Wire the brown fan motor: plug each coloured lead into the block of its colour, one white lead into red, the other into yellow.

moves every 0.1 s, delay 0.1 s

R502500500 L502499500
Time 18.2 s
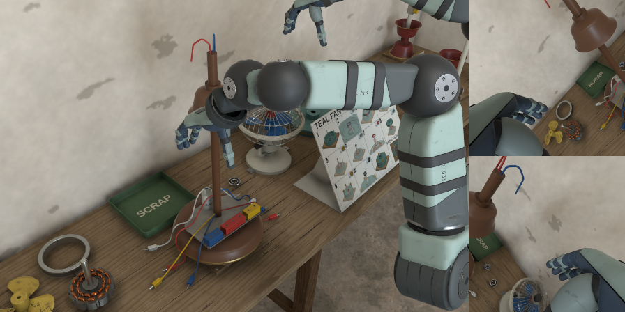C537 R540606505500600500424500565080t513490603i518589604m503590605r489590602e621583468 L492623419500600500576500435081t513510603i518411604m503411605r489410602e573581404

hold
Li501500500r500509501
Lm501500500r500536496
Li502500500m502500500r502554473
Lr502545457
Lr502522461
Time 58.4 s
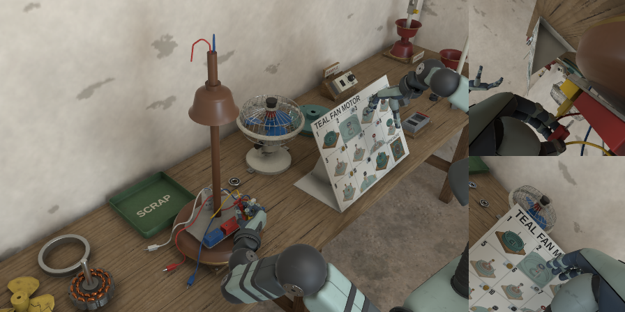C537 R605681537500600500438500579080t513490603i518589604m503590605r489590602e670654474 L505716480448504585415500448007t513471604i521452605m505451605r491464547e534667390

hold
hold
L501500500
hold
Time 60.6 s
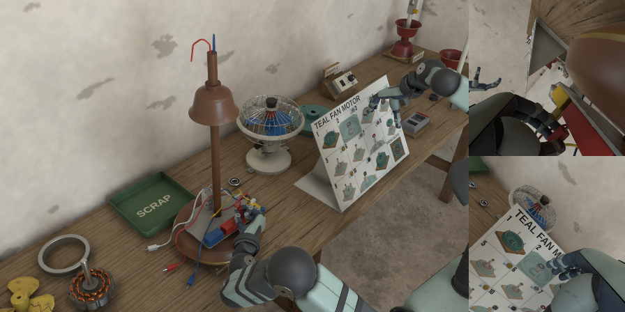C537 R605681537500600500438500579080t513490603i518589604m503590605r489590602e670654474 L505722480448502585415502448007t512471604i521452605m505451605r491464547e529671392

hold
hold
L499502499t503488496i498507498m500506498
L500501499t501496499i499502499m500502499
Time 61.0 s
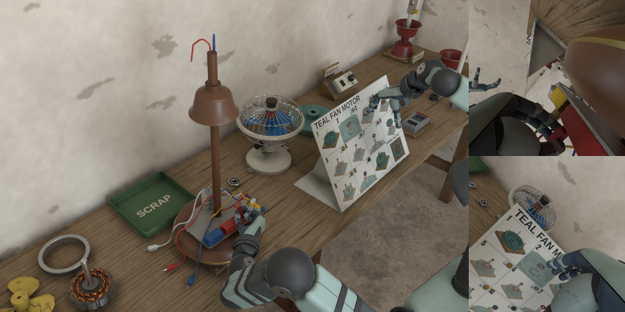C537 R605681537500600500438500579080t513490603i518589604m503590605r489590602e670654474 L505722480448502585415502448007t512471604i521452605m505451605r491464547e529671392

L501500499t500501500i501500500m500499500
L501498500498500500500i501499500
L499490501493500497500t500501500m500499500
L498483502488500496500i500499500m500499500
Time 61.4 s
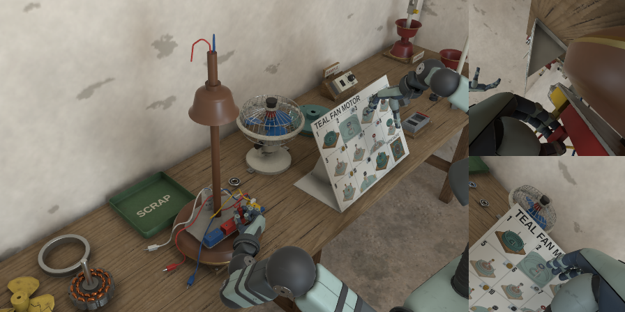C537 R604681537500600500438500579080t513490603i518589604m503590605r489590602e670654474 L505722480448506585415502448010t512473604i521450605m505450605r491464547e532668392

L500486501491500497500t500502500i499498500m500498500
hold
Li499497500m500498500r500501503
Lm500498500r500501504
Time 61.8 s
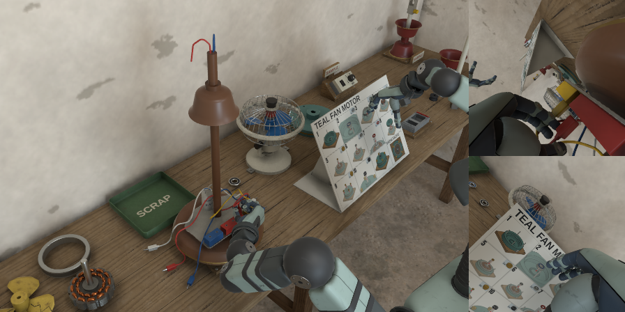C537 R605681537500600500438500579080t513490603i518589604m503590605r489590602e670654474 L504717481448516584415500448014t512475604i520448606m505448605r491464547e537664391

Lt501500500r500501504
L501499499r500501505
L501499499
Lr500501503
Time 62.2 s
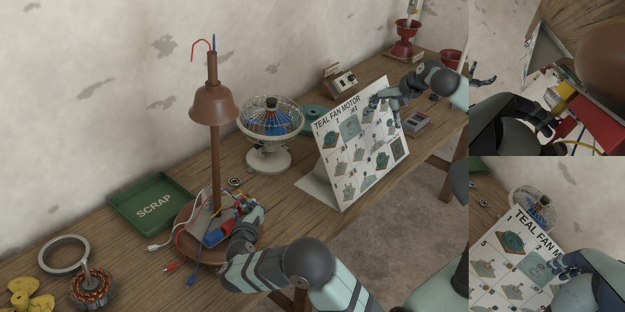C537 R605681537500600500438500579080t513490603i518589604m503590605r489590602e670654474 L504717481448516584415500448016t512475604i520446605m505447605r492465553e537664391

L502499500
Lr500500501
Lr500500501
L501499499
